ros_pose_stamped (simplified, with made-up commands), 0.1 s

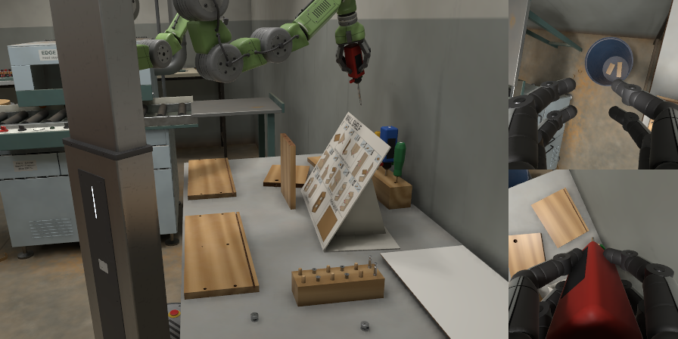R 628 -331 392, 33 -2 -95, 43 -89 17, 20, tips 19 -18 145, 18 19 145, -18 17 145, -18 -17 145. L 598 290 412, 49 9 -87, -45 -83 -34, 40, tips 18 28 147, 18 -28 147, -18 -27 147, -18 28 147. Base. Camera -743 -1123 553, 70 64 -31, 67 -74 -3
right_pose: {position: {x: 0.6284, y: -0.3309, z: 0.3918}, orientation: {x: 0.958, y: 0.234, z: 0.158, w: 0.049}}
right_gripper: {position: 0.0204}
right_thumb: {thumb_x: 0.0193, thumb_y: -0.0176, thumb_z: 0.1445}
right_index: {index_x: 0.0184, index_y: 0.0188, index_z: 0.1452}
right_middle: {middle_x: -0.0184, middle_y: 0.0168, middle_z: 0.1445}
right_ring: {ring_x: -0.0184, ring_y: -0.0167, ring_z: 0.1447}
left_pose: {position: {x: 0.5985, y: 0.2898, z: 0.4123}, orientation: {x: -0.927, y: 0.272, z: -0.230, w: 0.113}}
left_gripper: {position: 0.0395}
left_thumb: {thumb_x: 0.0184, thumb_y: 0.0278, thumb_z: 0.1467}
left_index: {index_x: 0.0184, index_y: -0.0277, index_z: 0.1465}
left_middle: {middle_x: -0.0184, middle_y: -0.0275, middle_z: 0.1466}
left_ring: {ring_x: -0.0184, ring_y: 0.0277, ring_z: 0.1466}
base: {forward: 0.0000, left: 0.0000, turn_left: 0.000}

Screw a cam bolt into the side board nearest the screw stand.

right_pose: {position: {x: 0.6291, y: -0.3293, z: 0.3929}, orientation: {x: 0.958, y: 0.234, z: 0.157, w: 0.050}}
right_gripper: {position: 0.0054}
right_thumb: {thumb_x: 0.0181, thumb_y: 0.0158, thumb_z: 0.1247}
right_index: {index_x: 0.0194, index_y: -0.0292, index_z: 0.1102}
right_middle: {middle_x: -0.0174, middle_y: -0.0281, middle_z: 0.1135}
right_ring: {ring_x: -0.0174, ring_y: 0.0283, ring_z: 0.1127}
left_pose: {position: {x: 0.5992, y: 0.2915, z: 0.4116}, orientation: {x: -0.928, y: 0.272, z: -0.230, w: 0.113}}
base: {forward: -0.0081, left: -0.0050, turn_left: -0.031}
